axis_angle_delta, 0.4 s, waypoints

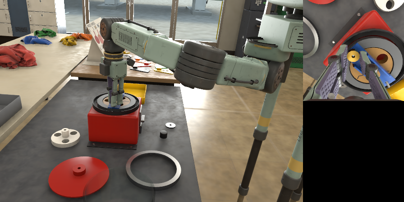R 712 -21 177, 0 0 -100, 70 -71 0, 23. Base. Camera 568 794 554, 1 -91 -42, -100 -4 6

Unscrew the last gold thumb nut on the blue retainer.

position: 0.0 0.0 0.1; rotation: 0.02 0.01 -1.00 5.5; gripper: 3.8
base: 0.0 0.0 0.0
